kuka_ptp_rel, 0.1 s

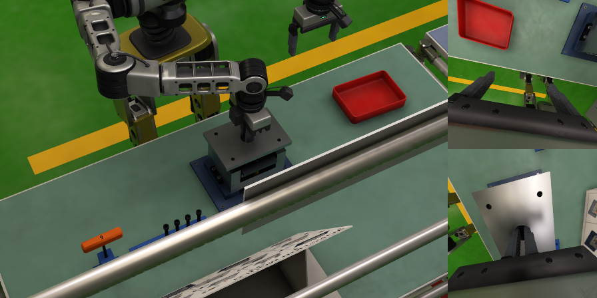R joints 102 19 -96 80 -79 90 -24, 492 -62 1077, 0 0 -100, 99 -11 0, 10. L joints 125 56 -108 117 -68 91 -128, 371 221 1133, 0 0 -100, -11 -99 0, 110. Torso joints 476. Base. Camera 1295 -699 2374, -49 35 -80, 56 83 2

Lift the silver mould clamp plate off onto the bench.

R: PTP_REL {A1 0.15, A2 2.31, A3 0.00, A4 2.57, A5 -0.11, A6 -0.07, A7 0.26}
R: GRIP(13.0)
L: PTP_REL {A1 0.05, A2 -0.11, A3 0.04, A4 0.07, A5 0.05, A6 0.01, A7 0.18}
